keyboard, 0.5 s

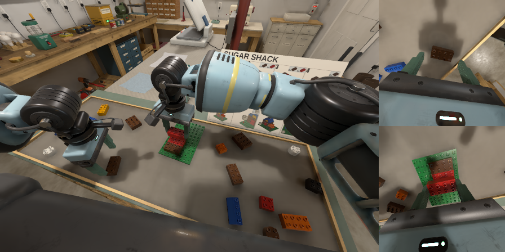R -44 354 283, 0 100 0, -93 0 36, 63. L -263 373 190, 0 100 0, 10 0 -99, 84. Base. Head 10 49. Camera 442, 0 75 66, 100 0 0

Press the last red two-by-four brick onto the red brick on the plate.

R> a5 f6 x10 L> a3 f2 s1 e1
